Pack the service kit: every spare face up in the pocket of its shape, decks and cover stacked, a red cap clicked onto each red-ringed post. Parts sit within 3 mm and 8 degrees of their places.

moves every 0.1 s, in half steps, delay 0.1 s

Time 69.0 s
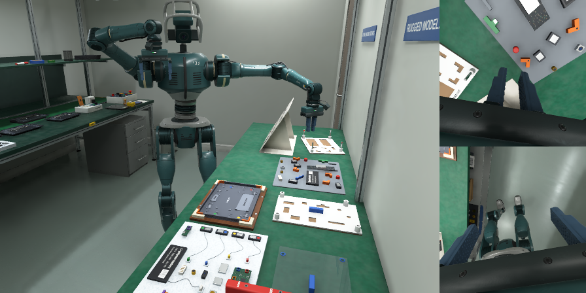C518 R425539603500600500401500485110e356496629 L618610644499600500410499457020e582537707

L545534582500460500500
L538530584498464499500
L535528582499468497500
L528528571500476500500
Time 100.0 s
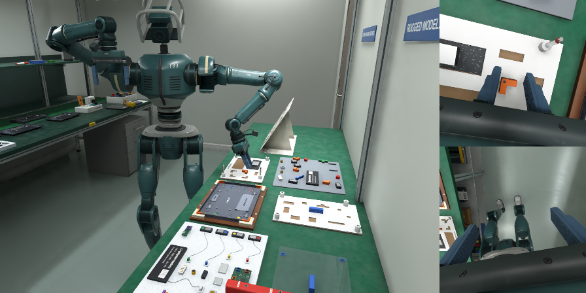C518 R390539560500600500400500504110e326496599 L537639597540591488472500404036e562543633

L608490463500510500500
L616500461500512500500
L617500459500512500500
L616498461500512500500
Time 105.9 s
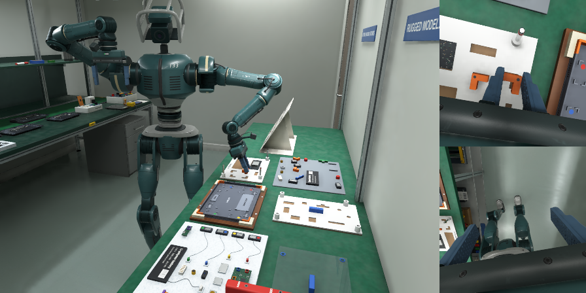C518 R390539560500600500400500504110e326496598 L532642585540591490472502404027e560546623

L500516500
L500506500
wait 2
L500502500
L500506500
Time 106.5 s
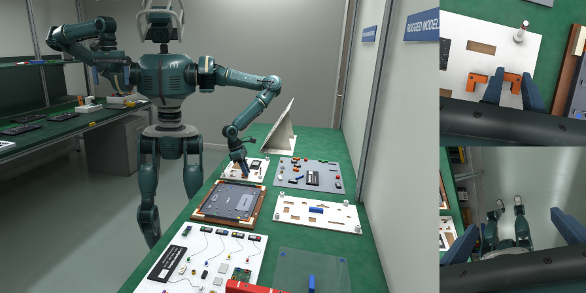C518 R390539560500600500400500504110e326496598 L532645585540591490472501404027e559548620

L500508500
L500510500
L499510502
L499508502
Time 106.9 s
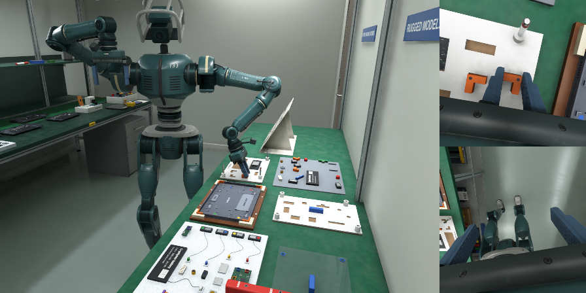C518 R390539560500600500400500504110e326496598 L532647585540591490472501404027e559549620

L500506500
hold
hold
hold
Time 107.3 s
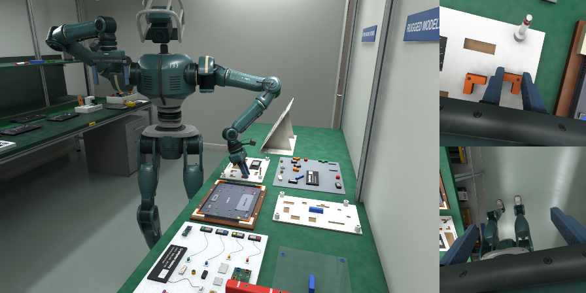C518 R390539560500600500400500504110e326496598 L532648585540591490472501404027e558549619

L500500500499500502510
L500500500499500502509
hold
hold
L500490500
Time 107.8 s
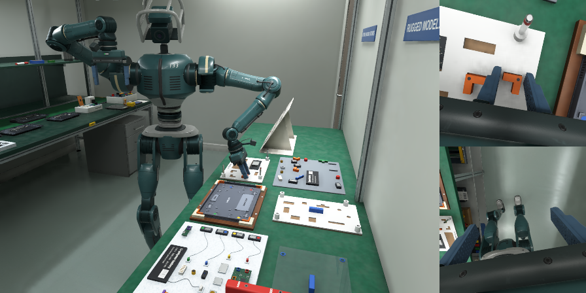C518 R390539560500600500400500504110e326496598 L532648585539591489472501404036e559549619

L500472500
L501446498
L503420499499500497500
L524418496506514499532
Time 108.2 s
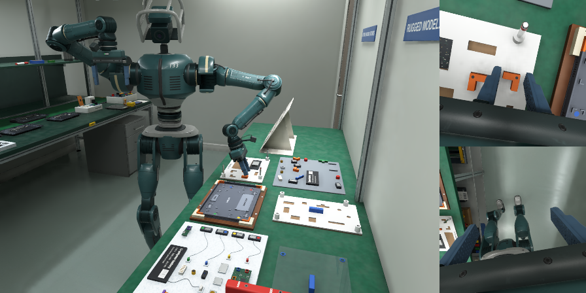C518 R390539560500600500400500504110e326496598 L532642585539591489472501404036e560546623

L559436493518538505500
L585462491525556509500
L595486490527562510500
L597498489524564511500
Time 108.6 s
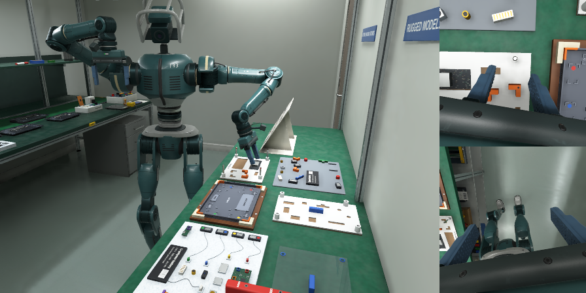C518 R390539561500600500400500504110e326496598 L542628585533594491449510414056e563538640

L597502489523566512500e499492538
L596502491521568511500e500498519
L596506491518566512500e501500503
L596512491516564513500e500504488
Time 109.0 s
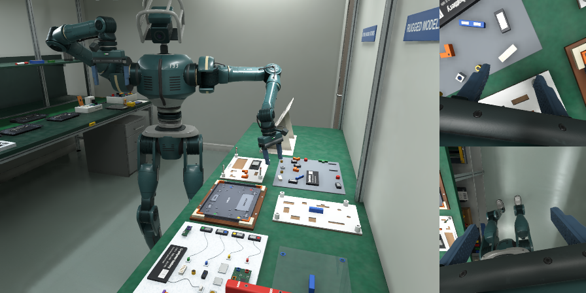C518 R390539560500600500400500504110e326496599 L564628583520598495414515451068e563536649

L599520490513562513500
L601528491511560512500
L598536492510554511500
L590542494506544509500
